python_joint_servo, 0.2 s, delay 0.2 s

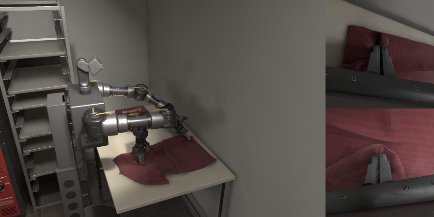R joints 90 7 -117 126 -68 -16 89, 343 -96 32, 0 0 -100, -89 -46 0, 3. L joints 83 4 -118 55 -32 -14 -31, 755 56 29, 59 -18 -79, 2 -97 24, 3. Torso joints 759. Base. Camera -16 -1478 1079, 31 85 -43, 94 -34 1
right.servo_j([1.569, 0.129, -2.048, 2.203, -1.179, -0.277, 1.546])
right.gripper.move(0.003)
left.servo_j([1.442, 0.074, -2.055, 0.964, -0.562, -0.246, -0.535])
left.gripper.move(0.003)
torso.move(0.759)
base.move(0.000, 0.000, 0.000)

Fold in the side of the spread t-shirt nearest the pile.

right.servo_j([1.597, 0.125, -2.014, 2.233, -1.180, -0.258, 1.587])
right.gripper.move(0.006)
left.servo_j([1.454, 0.090, -2.051, 0.993, -0.568, -0.255, -0.529])
left.gripper.move(0.005)
